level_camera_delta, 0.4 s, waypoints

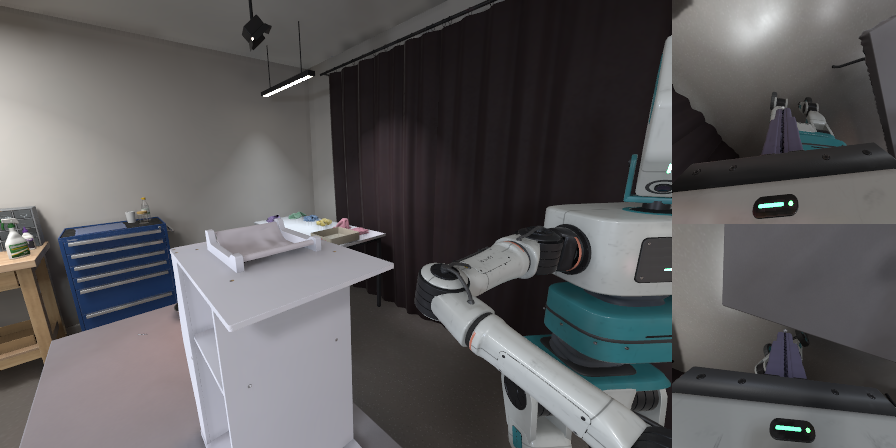R 348 551 235, 16 98 12, -76 5 65, 2. L 854 290 405, -3 100 3, -95 -2 -32, 2. Base. Camera 703, -1 22 98, 100 3 0

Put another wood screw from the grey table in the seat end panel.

R499500500500500500498 L500500501500500500498 B466502419
